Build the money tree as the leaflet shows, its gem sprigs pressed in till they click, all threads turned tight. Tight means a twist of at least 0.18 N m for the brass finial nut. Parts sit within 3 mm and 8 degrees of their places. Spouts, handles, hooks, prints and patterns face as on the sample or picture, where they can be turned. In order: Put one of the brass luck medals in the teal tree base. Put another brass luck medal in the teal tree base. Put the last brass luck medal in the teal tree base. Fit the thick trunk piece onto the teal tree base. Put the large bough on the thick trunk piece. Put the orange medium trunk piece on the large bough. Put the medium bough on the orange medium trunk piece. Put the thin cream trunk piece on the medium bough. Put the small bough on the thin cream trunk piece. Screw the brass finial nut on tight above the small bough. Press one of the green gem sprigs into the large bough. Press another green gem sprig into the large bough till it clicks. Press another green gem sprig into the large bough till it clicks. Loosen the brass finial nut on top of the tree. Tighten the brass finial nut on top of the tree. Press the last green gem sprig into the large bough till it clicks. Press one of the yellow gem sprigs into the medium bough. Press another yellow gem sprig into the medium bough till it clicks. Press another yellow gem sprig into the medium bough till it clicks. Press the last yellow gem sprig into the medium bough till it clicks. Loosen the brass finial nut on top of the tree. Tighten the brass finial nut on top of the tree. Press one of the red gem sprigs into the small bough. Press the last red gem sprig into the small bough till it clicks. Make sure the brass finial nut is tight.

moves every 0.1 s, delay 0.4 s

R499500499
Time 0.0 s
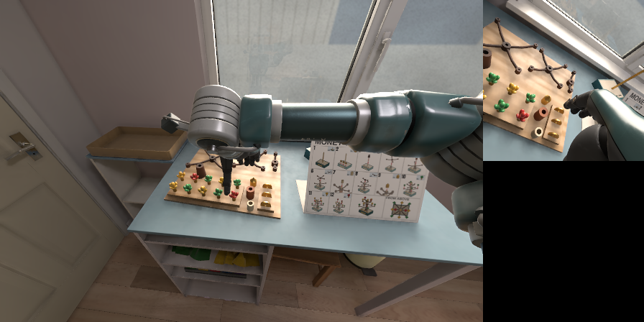C538 R495573327500600500533500595096t515488623i521606624m504606625r487607622l472604602e569523285 E519538

hold
Ri501500500r500489501l500498501
Ri502500500m501500500r500458494l502476507
Rm502500500r502436467l506446496
Rm502500500r503448447l507438468
Ri501500500r502476454l504461454
Rr501496475l502487462
Rr500500493l500501484
Rl501500495
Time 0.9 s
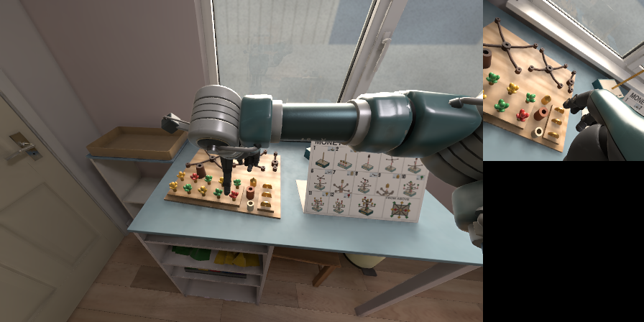C538 R495573327500600500533500595096t515488623i523605624m505606625r488565615l474579609e569523285 E519538

R499497499r500500498
R499492499l500500498e500493500
R499484499e500485501
R498478499l500500499e500479501
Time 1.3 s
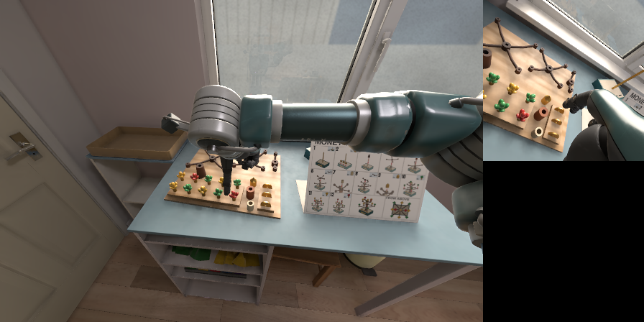C538 R495573327500600500533500595096t515488623i524605624m506606625r490540568l478539562e569523285 E519538

R498474499e500476499
R499475499e500477499
R499476499e500479500
R499479500e500480501
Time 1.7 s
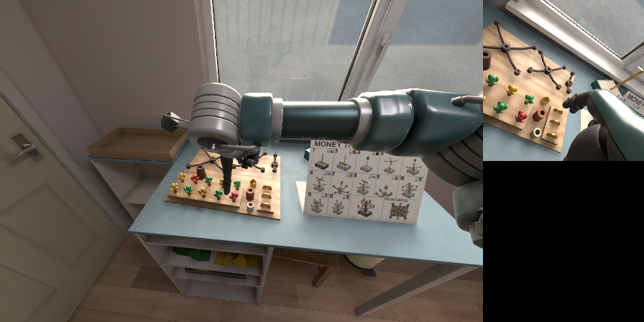C538 R495573327500600500533500595096t515488623i524605624m506606625r490540566l478539560e569522285 E519538

R499479500e500479500
R499479499e500480500
R499480499e500481500
R499481499e500482501
